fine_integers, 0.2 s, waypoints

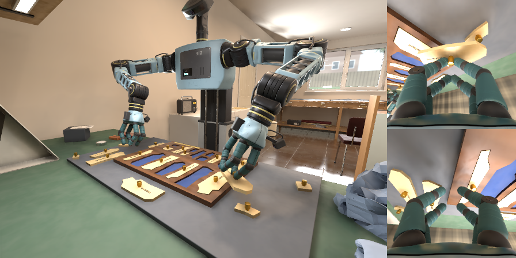R 466 -71 76, 29 6 -95, -20 98 0, 20, tips 18 -18 131, 19 18 131, -19 18 131, -19 -18 131. L 489 401 94, 32 -33 -89, 74 67 2, 7, tips 19 11 130, 19 -13 130, -19 -6 128, -19 5 128. Base. Camera 866 580 281, -77 -60 -20, -62 79 0
46628,-7103,7639,-2868,28255,467,2024,1821,-1798,13075,1857,1846,13084,-1857,1787,13067,-1857,-1824,13073,48921,40106,9438,10928,24525,-2476,716,1867,1051,13045,1857,-1285,13036,-1857,-648,12812,-1857,518,12835,0,0,0

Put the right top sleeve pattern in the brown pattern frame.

49933,-12676,7823,-8782,26150,1785,2031,1820,-1800,13072,1857,1766,13074,-1857,1742,13049,-1857,-1834,13074,41202,35508,9364,15522,22259,-3916,0,1867,113,12645,1857,164,12386,-1857,230,12407,-1857,-363,12421,-12,8,1
